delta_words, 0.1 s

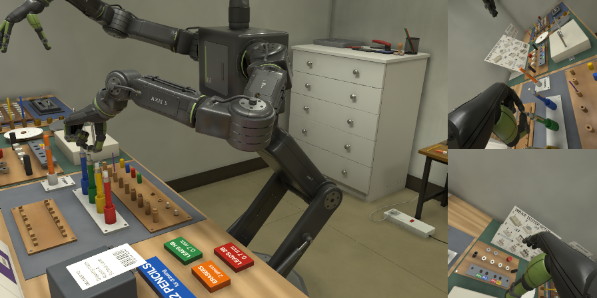R -580 150 1231, 0 100 0, -90 0 -44, 96, tips 15 -12 123, 21 106 124, 4 106 125, -13 107 122, -28 104 102. L -338 364 938, -19 98 -4, 88 16 -44, 0, tips 17 -34 106, 19 -52 107, 6 -44 71, -10 -40 63, -21 -39 57. Base. Camera 505, 0 36 93, 100 0 0

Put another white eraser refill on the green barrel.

R right 1 tipaway 0 L down 3 tipaway 0t500499500i500502499m500500500r500500500l500500500 B500500500
